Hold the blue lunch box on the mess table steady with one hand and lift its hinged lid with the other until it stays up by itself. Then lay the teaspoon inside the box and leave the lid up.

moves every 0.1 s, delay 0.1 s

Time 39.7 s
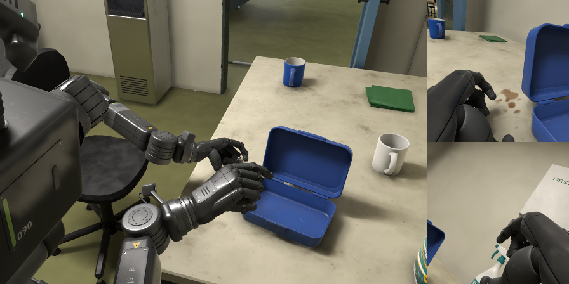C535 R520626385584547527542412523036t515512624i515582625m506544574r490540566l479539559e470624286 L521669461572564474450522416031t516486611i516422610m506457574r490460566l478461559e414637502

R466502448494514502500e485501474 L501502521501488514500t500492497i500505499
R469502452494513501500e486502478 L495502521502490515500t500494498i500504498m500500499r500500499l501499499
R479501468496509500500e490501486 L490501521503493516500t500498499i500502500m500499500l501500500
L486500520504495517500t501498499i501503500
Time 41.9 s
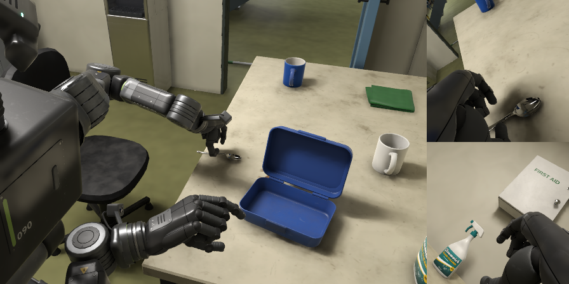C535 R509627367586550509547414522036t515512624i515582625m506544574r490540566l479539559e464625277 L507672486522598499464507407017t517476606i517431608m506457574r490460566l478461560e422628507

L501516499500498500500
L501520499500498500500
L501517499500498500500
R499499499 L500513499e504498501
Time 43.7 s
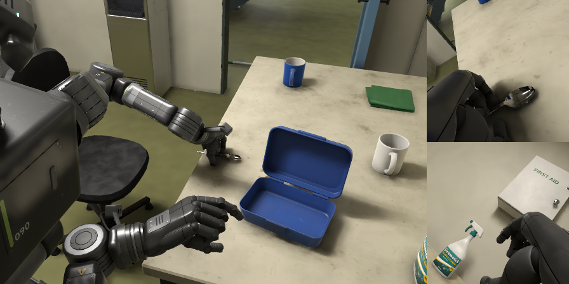C535 R508627366586549509547414522036t515512624i515582625m506544574r490540566l479539559e464625277 L507681485522597498466506406011t517472603i518435607m506457574r490460566l478461560e424629507

Li500504501
Lt501498504i500504501
Lt500498503i500504500
Lt500498503i500504501
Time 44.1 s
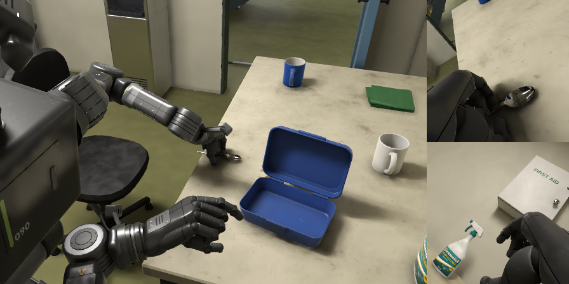C535 R508627366586549509547414522036t515512624i515582625m506544574r490540566l479539559e464625277 L507681485522597499467506406005t518469603i518440607m506457574r490460566l478461560e424629507

L500510502t499498503i500504501
Lt499498503i500504501
Lt499497503i500504501
Li500504501
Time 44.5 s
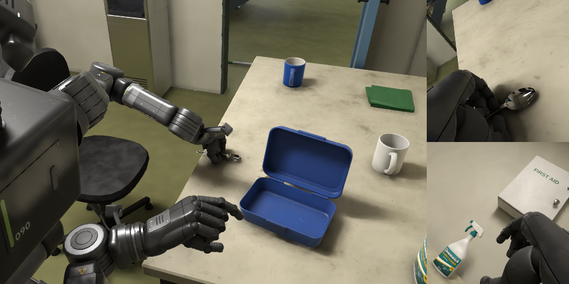C535 R508627366586549509547414522036t515512624i515582625m506544574r490540566l479539559e464625277 L508681485523597499467507406001t518466603i519444607m506457574r490460566l478461560e424629507

Lt499498503i500504501
Lt499498503i500504501
hold
Lt500502502i500501500
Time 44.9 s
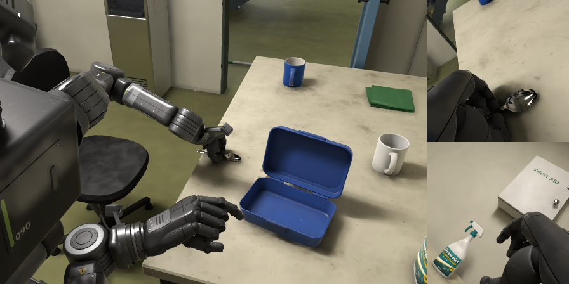C535 R508627366586549509547414522036t515512624i515582625m506544574r490540566l479539559e464625277 L508681485523597499467507406000t518462604i519447607m506457574r490460566l478461560e424629507

Lt500500501i500502499m500500497r500500497l501499498
hold
Lm500500497r500500497l501500497
Lt500500502i500502500m500500497r500500497l500500498
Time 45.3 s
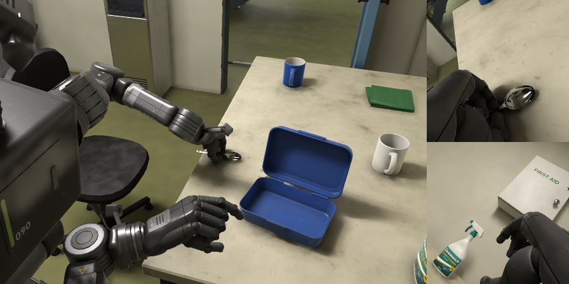C535 R508627366586549509547414522036t515512624i515582625m506544574r490540566l479539559e464625277 L508681485523597499467507406000t518462603i519448606m506457572r490460564l479460558e424629507

hold
Lm500500497r500500497l500500498
hold
Lm500500497r500499497l501499498
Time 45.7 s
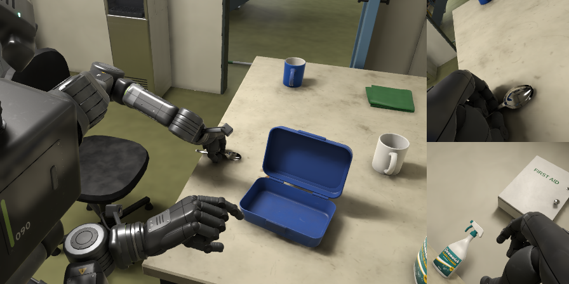C535 R508627366586549509547414522036t515512624i515582625m506544574r490540566l479539559e464625277 L508681485523597499467507406000t518461603i520449605m506456569r490460561l479460555e424629507

hold
Lm500500497l500499498
hold
Lm500499498r500499499
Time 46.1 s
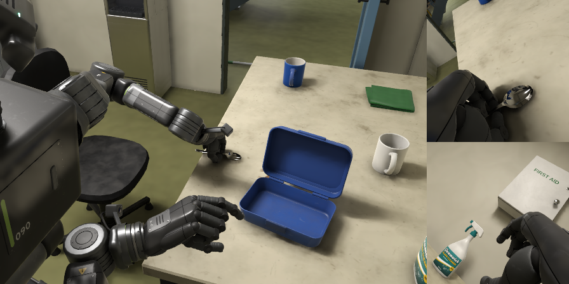C535 R508627366586549509547414522036t515512624i515582625m506544574r490540566l479539559e464625277 L508681485523597499467507406000t518461602i520449605m506456565r490459559l479459553e424629507

L499506501
L499503501
L499498501
L499494501t499499502r499499499
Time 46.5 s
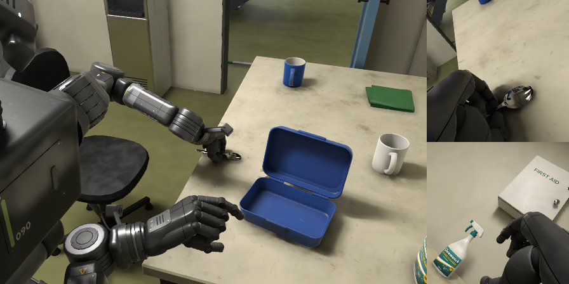C535 R508627366586550509547414522036t515512624i515582625m506544574r490540566l479539559e464625277 L508681485522598499467507406000t518462603i519449606m506455564r490458558l478459553e424629507

L499488500i500502500
L500482499t500498500
L501477497500500502500e507495502
L503476495498500504500t500499500m500500502r500500501e513493503
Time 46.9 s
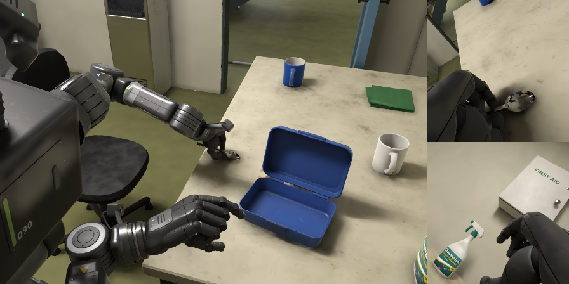C535 R508627367586550509547414522036t515512624i515582625m506544574r490540566l479539559e464624277 L508676486521598499467506406000t518461605i519449607m506456564r489458557l478459553e424629507

L502483496498500504500m500500503r500501502l501500501
L501492498
Lr500501502l501501502
Lm500500501
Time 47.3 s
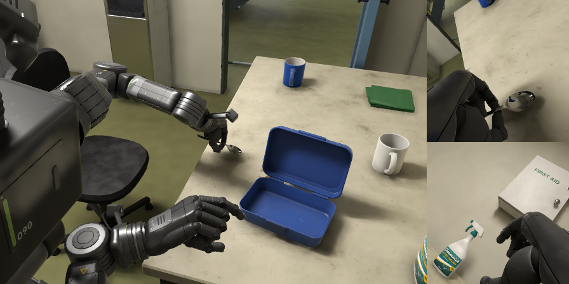C535 R509627366586550509547415522036t515512624i515582625m506544574r490540566l479539559e464625277 L508671485517598497467503406000t518461605i519449607m506456566r490458559l479459553e427627508

hold
hold
L500497491499499500500m500500501
L501495482498498500500
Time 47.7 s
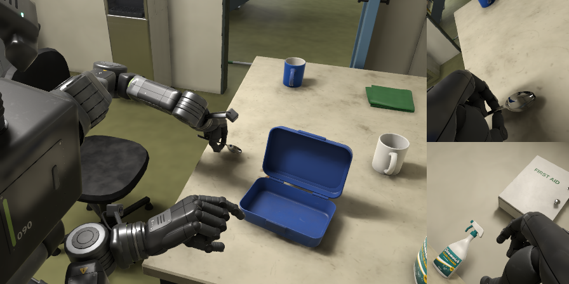C535 R508627366586550509547414522036t515512624i515582625m506544574r490540566l479539559e464625277 L508671485517598497467503406000t518461605i519449607m507456567r490459560l479460555e427627508

L501493473497497500500
L501493469497498500500
L502491464496499500500
L502490460496500501500e546471501
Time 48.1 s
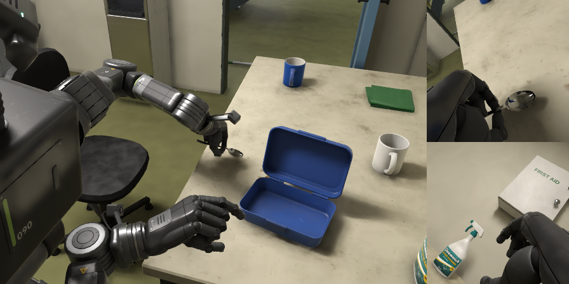C535 R508627366586550509547414522036t515512624i515582625m506544574r490540566l479539559e464625277 L509669474518598494470499405000t518461605i519449607m507456568r490459560l479460555e439624509

L501490457496500501500
L502490457497500501500
L505489459497502500500
L511488462498504499500t500498500
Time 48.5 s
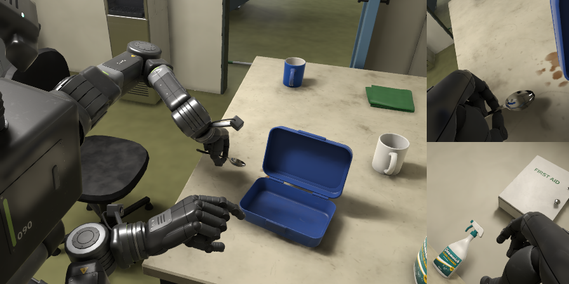C535 R509627366586550509547414522036t515512624i515582625m506544574r490540566l479539559e464625277 L509666460517598490470495405000t518461605i519449607m507456568r490459560l479460555e455610508

L517489464499507498500i500503499m500500499r500499499l500499499
L524490467500510496500
L530492469500512495500t501497499i501504498m500500498r500499498l500499498
L535493472499513494500m500500498
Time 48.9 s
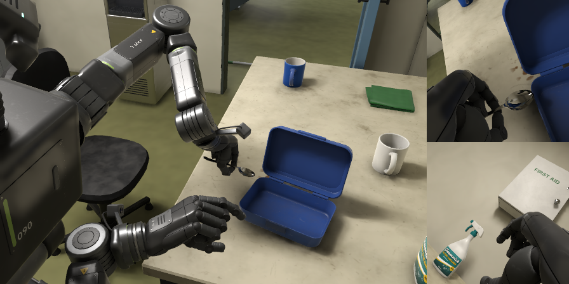C535 R509628366586550509547415522036t515512624i515582625m506544574r490540566l479539559e464625277 L517662445519597487460496408000t517461606i519449608m507456567r490458559l478459554e478583494

L538496474499514494500e520491481
L540498476499515494500r500500499
L540500477500515494500
L541500478500514494500
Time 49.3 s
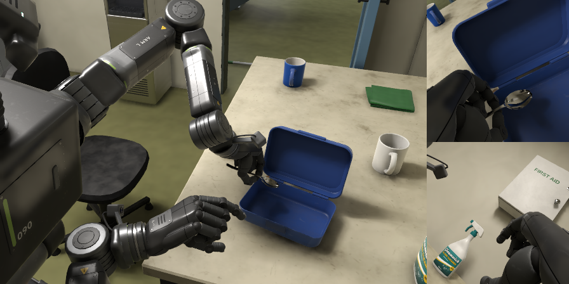C535 R509627366586550509547415522036t515512624i515582625m506544574r490540566l479539559e464624277 L530661436523596483446498416000t518461606i520450608m507456565r490458558l478459553e484580489

L537503479500513495500
L533506482500512496500
L523512486500508497500
L515518491501504499500
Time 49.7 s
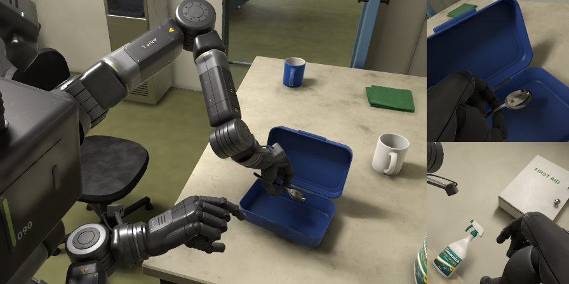C535 R509628366586550509547415522036t515512624i515582625m506544574r490540566l479539559e464624277 L547663426526594479431502428000t518461606i520450608m507456565r490458558l478459553e492579480

L507524495501501501500
L505525496501501503500t500498499i500502498
L502522497501500503500i500502499m500500501r500500501l500500501
L501518498501500503500m500500502r500500502
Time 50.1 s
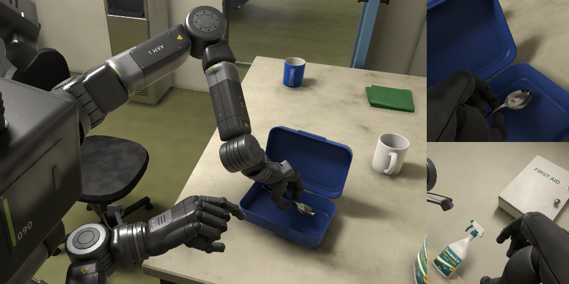C535 R509628366586550509547415522036t515512624i515582625m506544574r490540566l479539559e464624277 L550671424524595479429502430000t518461606i520450608m507456565r490458558l478459553e496581476

L499514498502500502500l501501502
L499511499502500502500m500500502
L499509499501500502500r500501501
L499508499501500503500
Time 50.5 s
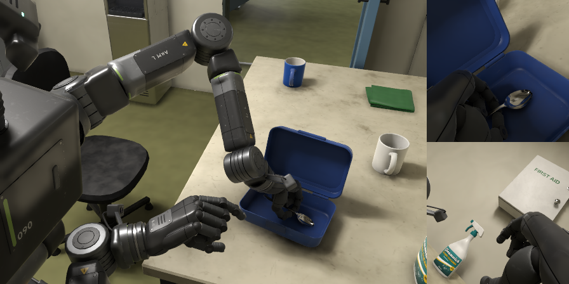C535 R509627366586550509547415522036t515512624i515582625m506544574r490540566l479539559e464624277 L550678424520596481429501430000t518461606i519449608m507456567r490458560l479460554e500584472

L499505500
hold
Lt500498500
hold
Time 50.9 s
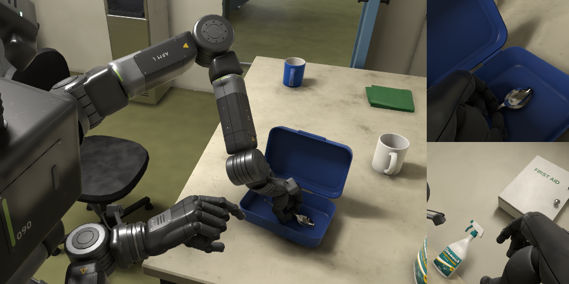C535 R508627366586550509547414522036t515512624i515582625m506544574r490540566l479539559e464624277 L550679424518597482429500430000t518461605i519450607m507456567r490459560l479460555e500584471

L498503500
Lt500499500i500501499
L498501500499500501500t500505501i499493501m500500502r500500502l500500502
Lt500510502i498485501m500500505l500501503
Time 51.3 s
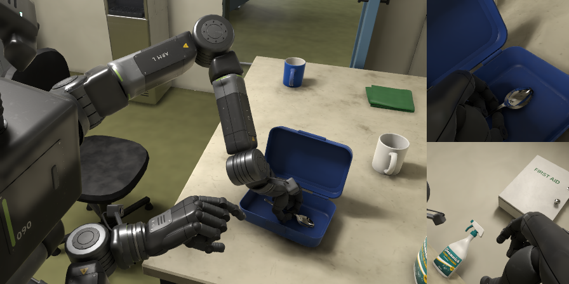C535 R509628366586550509547415522036t515512624i515582625m506544574r490540566l479539559e464624277 L550679424518597482429500430000t518461605i519449607m507456567r490459560l479460555e500584471

L499500500499500501500t500513502i498482501m500500505l500502503
Lt499513502i498483501m499500505r500500502l500501503
Lt499512502i498488501m499500502r500500502
Lt499509501i499492501m500500502r500500502
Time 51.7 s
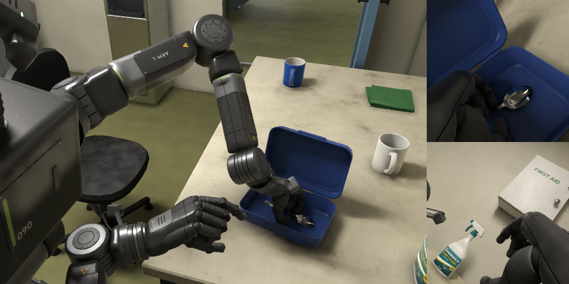C535 R509628366586550509547415522036t515512624i515582625m506544574r490540566l479539559e464624277 L550679424517597481429498430011t518471606i518434607m507456573r490459563l478462558e500584472

L498501500t499507501i499495501r500500502
L498497500t499500500i500500501m501500500r500501502
L498491501t500494499i500504499m500500497r500500499l501499498
L499484501r500500497
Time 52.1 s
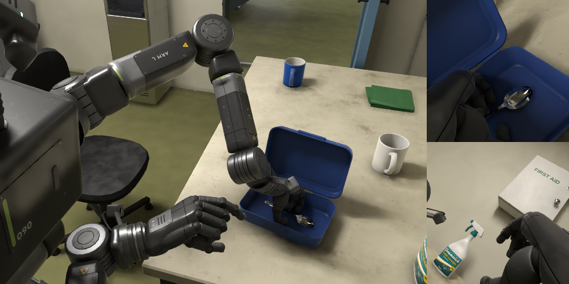C535 R509628366586550509547415522036t515512624i515582625m506544574r490540566l479539559e464624277 L550679423517597480429498430021t517478606i517428607m507456575r490459565l478462559e500584472

L499479500i501504499m500500497l501499497
L498474500500501499500m500500497r500500497l501500497
L496468500500502497500t500504501i500499501m500500503r500501503l500500503
L493463500500502496500t500501500i500502500m500500502r500500502l500500502
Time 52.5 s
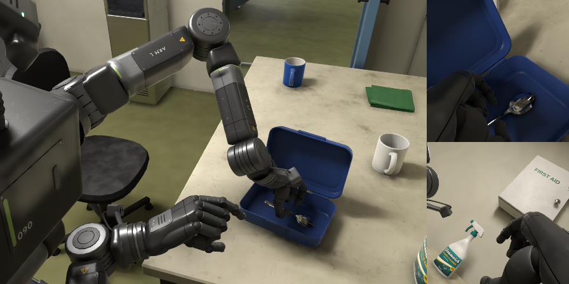C535 R509627366586550509547414522036t515512624i515582625m506544574r490540566l479539559e464624277 L550672424517597480429498430012t517472605i518433606m507456571r490459562l479460556e497580474

L492458500500503495500t500503501i500499501m500500504r500501503l500500502
L491454500500504494500r500500502l500500501
L489452500499506493500
L485451500498507492500
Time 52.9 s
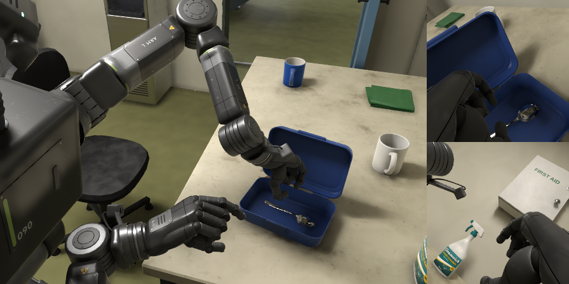C535 R509627366586550509547414522036t515512624i515582625m506544574r490540566l479539559e464624277 L548657424522595479426503433015t517475606i518432607m507456574r490460565l479461558e490575481

L482450501498508491500i499499500
L479449501497509490500
L478449502496509490500
L482460501497508492500
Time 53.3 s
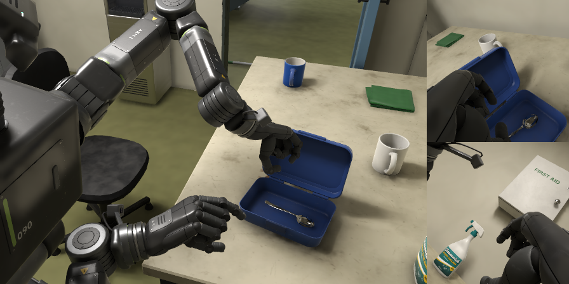C535 R509627366586550509547414522036t515512624i515582625m506544574r490540566l479539559e464624277 L542638425531591474420510441016t517475606i517431607m507456574r490460566l479461559e477575492

L490477500
hold
hold
hold
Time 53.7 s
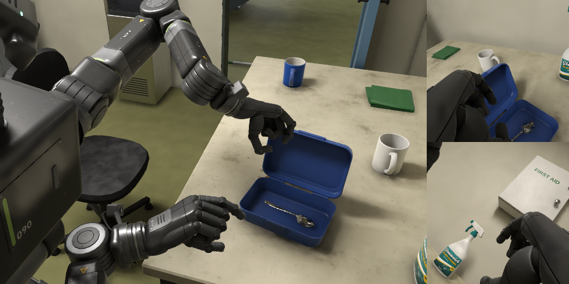C535 R509627366586550509547414522036t515512624i515582625m506544574r490540566l479539559e464624277 L537627425535588469417514446017t517475606i517431607m507456574r490460566l479461559e470579499

hold
hold
hold
hold
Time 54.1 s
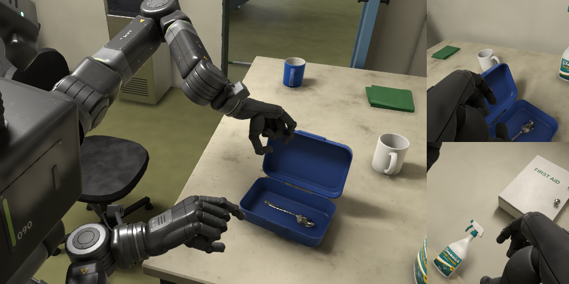C535 R509627366586550509547415522036t515512624i515582625m506544574r490540566l479539559e464624277 L538627425535588469417514446017t517475606i517431607m507456574r490460566l479461559e470579498

hold
hold
hold
hold
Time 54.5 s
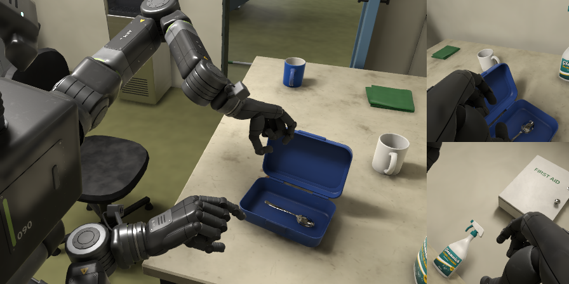C535 R509627366586550509547415522036t515512624i515582625m506544574r490540566l479539559e464624277 L538627425535588469417514446017t517475606i517431607m507456574r490460566l479461559e470579498

done
